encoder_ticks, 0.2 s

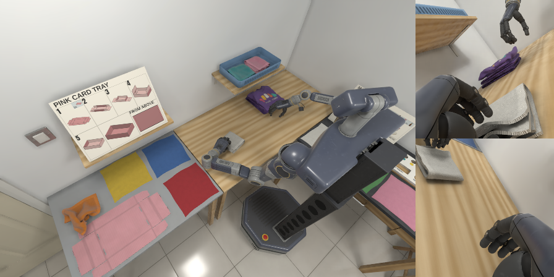R joints 74 73 -104 93 103 -41 -43, 479 -237 113, 6 13 -99, 64 76 14, 52, tips 15 13 124, 21 80 125, 4 81 125, -12 81 121, -28 83 109. L joints 11 23 27 60 64 -101 -101, 492 180 45, 21 -61 -76, -29 71 -64, 23, tips 15 -28 124, 21 -66 125, 4 -66 125, -13 -66 121, -28 -69 109. Torso joints 582. Base. Camera -67 754 1225, 47 -34 -81, -56 -83 2
2891,2880,868,3112,3220,1580,1560,52,15,13,124,21,80,125,4,81,125,-12,81,121,-28,83,109,2171,2313,2356,2727,2781,898,901,23,15,-28,124,21,-66,125,4,-66,125,-13,-66,121,-28,-69,109,582,0,0,2048

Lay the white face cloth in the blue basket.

2891,2880,868,3112,3220,1580,1560,52,15,14,124,21,80,125,4,80,125,-12,80,122,-28,83,109,2190,2316,2358,2727,2774,878,898,26,15,-25,124,21,-68,125,4,-68,125,-13,-69,121,-28,-71,109,582,0,0,2048
